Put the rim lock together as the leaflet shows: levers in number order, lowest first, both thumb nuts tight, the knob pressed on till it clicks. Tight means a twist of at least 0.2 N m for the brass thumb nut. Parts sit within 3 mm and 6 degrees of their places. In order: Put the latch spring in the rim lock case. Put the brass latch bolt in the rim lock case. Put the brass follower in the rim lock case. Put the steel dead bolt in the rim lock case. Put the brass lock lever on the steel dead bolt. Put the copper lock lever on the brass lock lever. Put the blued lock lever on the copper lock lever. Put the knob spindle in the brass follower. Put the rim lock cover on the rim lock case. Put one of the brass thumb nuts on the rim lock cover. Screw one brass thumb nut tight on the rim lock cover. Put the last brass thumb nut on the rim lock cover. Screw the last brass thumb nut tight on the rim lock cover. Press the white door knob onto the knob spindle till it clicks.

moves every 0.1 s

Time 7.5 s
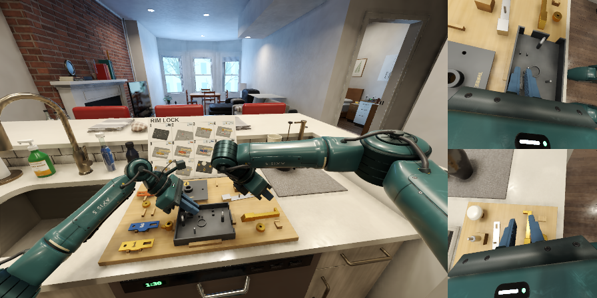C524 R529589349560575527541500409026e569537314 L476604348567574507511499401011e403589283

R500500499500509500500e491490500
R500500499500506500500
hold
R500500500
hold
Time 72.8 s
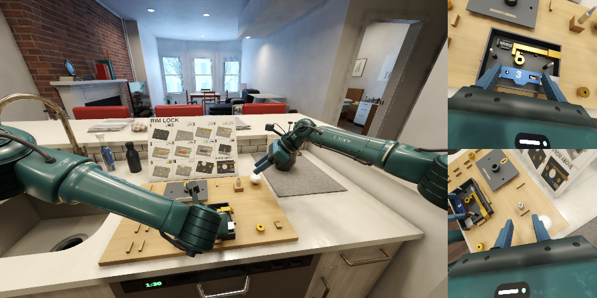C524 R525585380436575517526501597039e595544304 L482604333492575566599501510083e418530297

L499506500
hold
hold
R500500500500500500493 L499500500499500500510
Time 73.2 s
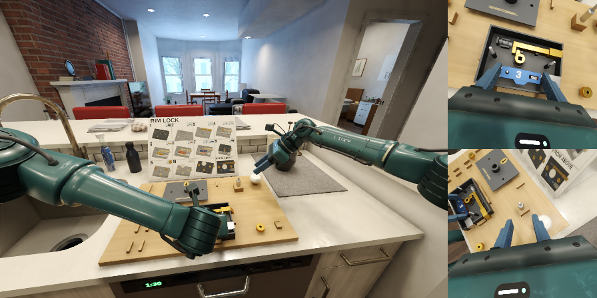C524 R525585380436575517526501597039e595544304 L482605333493575565599501510084e418531298

L499500500499500500503
hold
L500500500
L500498500
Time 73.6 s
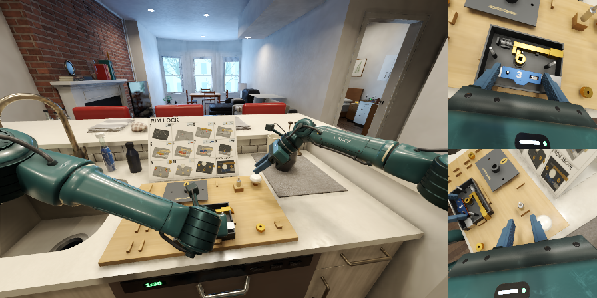C524 R525585380436575517526501597032e595544304 L482605333493576565599501510086e418531298

R497501501501504500500 L500489500
R494502501501508501500 L499478501500499500500e498486495
R491502501501512501500 L494471506501497500500e495481492
R489502501501515501500 L488469512501493500500
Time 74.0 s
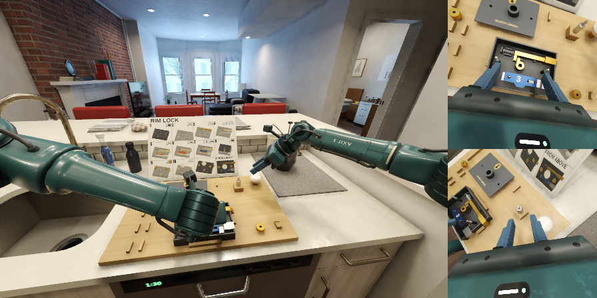C524 R522585380439575526539500592032e596543303 L480595335490575565599501514086e416526296

R487503501501516501500 L478475521501488501500
R487503501501517502500 L471481529501484501500
R487504501501517502500 L469484532501483501500
R488503501501517502500 L468485532502482501500
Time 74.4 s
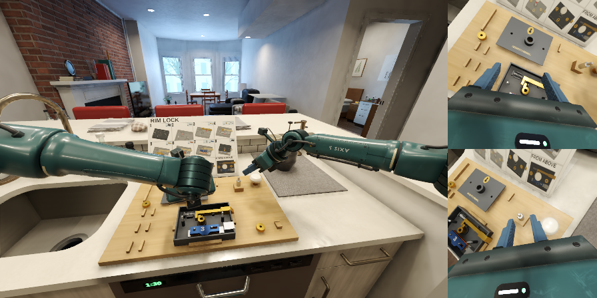C524 R516587380446573542561500579032e597540302 L468587348474574562593502537086e413523293

R488503501501517502500e491480502 L468485531502482501500
R489503501501516501500e489481503 L468485530501482501500
R491503501501513501500e490487503 L469485530502482501500
R494505500501509501500e492492503 L469486530502483501500
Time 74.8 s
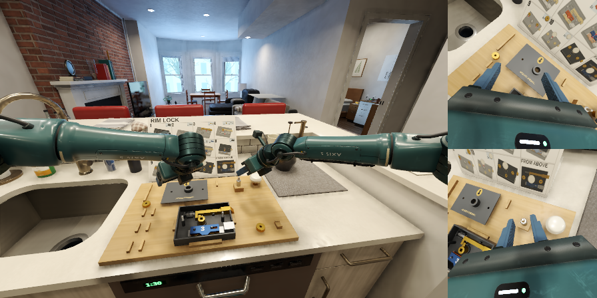C524 R512588381454571553575500566032e593533303 L456581360459572555581502558086e415523294

R497506500500506501500 L470486529502483501500
R498507500 L473487527501484501500
R500507500500501500500 L478490521501488501500
R501505500 L485493515501492500500
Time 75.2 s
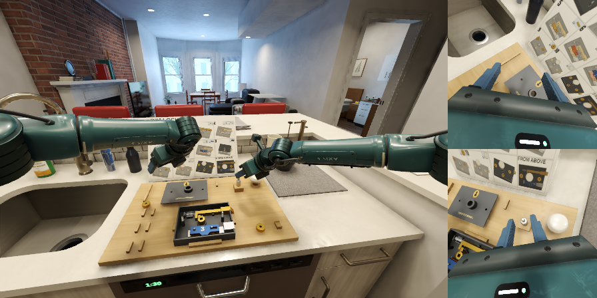C524 R511591380456571556579500562032e591532303 L443575372445571545565502576086e419524296

L492496508501495500500
hold
hold
hold
hold
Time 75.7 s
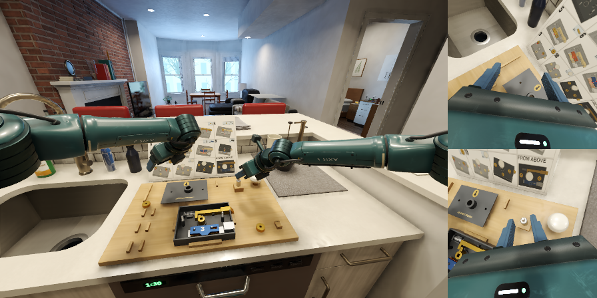C524 R511592380456571556579500562032e592532304 L442575374444570544562501578086e420525296

R498508503
R497517505
R496522505
R496521504
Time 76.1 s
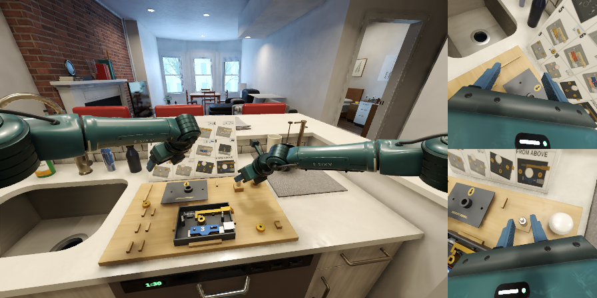C524 R510598382456571556579500562032e590535305 L442575374444570544562501578086e420525296

R497517503
R498513502
R499507501
hold
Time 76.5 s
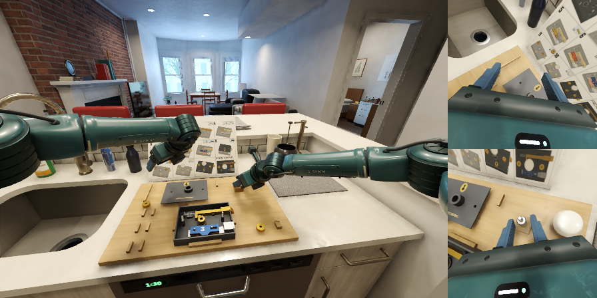C524 R509603383456571555579500562032e588538307 L442575374444570544562501578086e420525296

R500500500
hold
R500500500500500500468
hold
hold
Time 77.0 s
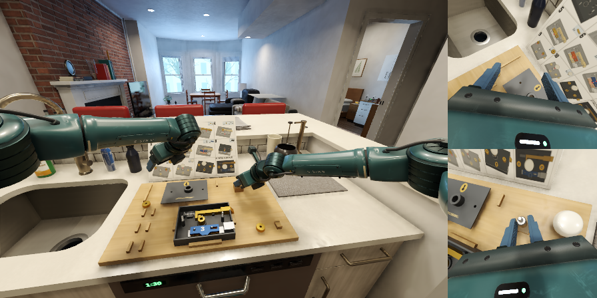C524 R509603383456571556579500562018e588538307 L442575374444570544562501578086e420525296

hold
hold
hold
R500498500
R500489500
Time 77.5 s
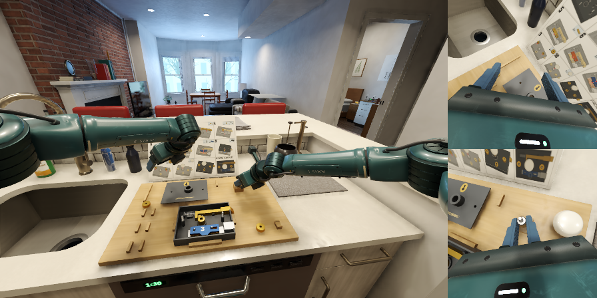C524 R509603383456571556579500562017e588538307 L442575374444570544562501578086e420525296

R499478499e501487497
R495471494e502483495
R490471486e501483495
R481480474e499485496
